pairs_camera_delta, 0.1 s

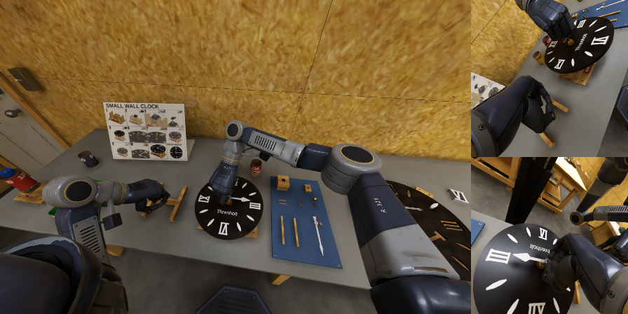R -28 145 558, 0 73 69, -46 61 -65, 2, tips 18 34 107, 18 56 108, 6 45 63, -10 43 55, -22 42 51. L -256 167 527, 0 71 70, -68 52 -52, 0, tips 17 -40 105, 19 -51 108, 7 -44 68, -10 -41 60, -22 -40 55. Base. Camera 633, 0 -71 -70

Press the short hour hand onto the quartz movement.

R: position x=+0 y=+4 z=+3 rotation rx=-0.6 ry=+0.4 rz=-0.4 grip=-2 thumb thumb_x=+1 thumb_y=+7 thumb_z=-4 index index_x=+1 index_y=-7 index_z=-3 middle middle_x=+0 middle_y=+0 middle_z=+0 ring ring_x=+0 ring_y=-1 ring_z=+0 little little_x=+0 little_y=+0 little_z=+0 | L: position x=+0 y=+0 z=+0 rotation rx=+0.0 ry=+0.0 rz=+0.0 grip=+1 thumb thumb_x=+0 thumb_y=-1 thumb_z=+0 index index_x=+1 index_y=+2 index_z=-1 middle middle_x=+0 middle_y=+0 middle_z=+0 ring ring_x=+0 ring_y=+0 ring_z=+0 little little_x=+1 little_y=+0 little_z=-1 | base forward=+0 left=+0 turn_left=+0.0
